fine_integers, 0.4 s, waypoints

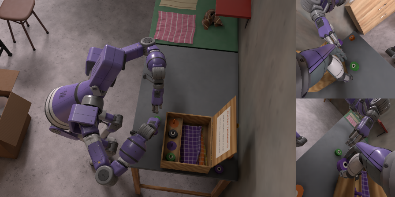R 441 -133 905, 17 -2 -99, 10 100 0, 41, tips 15 18 124, 24 75 125, 6 74 125, -11 43 56. L 436 26 899, 8 1 -100, -3 100 0, 57, tips 15 -11 124, 24 -82 125, 6 -83 125, -10 -40 66. Base. Camera 524 -868 2583, -7 49 -87, 99 14 -1
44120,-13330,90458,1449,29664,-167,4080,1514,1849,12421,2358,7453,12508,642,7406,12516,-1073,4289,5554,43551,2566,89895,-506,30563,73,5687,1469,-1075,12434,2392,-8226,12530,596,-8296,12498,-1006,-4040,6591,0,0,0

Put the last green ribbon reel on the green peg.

46760,-14867,93937,3902,29433,-351,2642,1594,3297,12169,2279,6718,12395,652,6781,12376,-1076,4293,5546,43591,1609,88874,-578,30562,-107,5666,1479,-1057,12434,2390,-8247,12530,590,-8245,12474,-1011,-4065,6582,0,29,0
